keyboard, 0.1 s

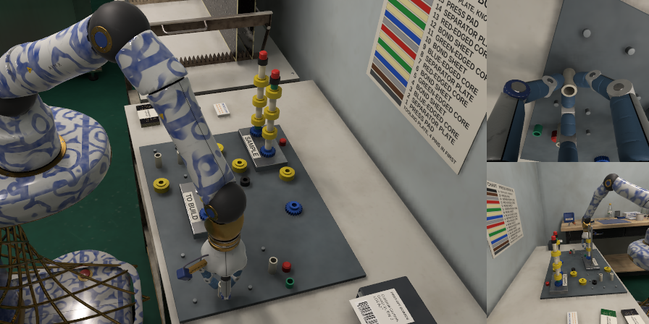R -5 868 578, 0 100 0, -13 1 99, 13, tips 0 -13 146, 14 8 146, -11 7 147. Base. Camera 913, 3 67 74, 100 -4 0

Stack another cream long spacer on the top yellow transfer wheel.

> r14 w1 x12
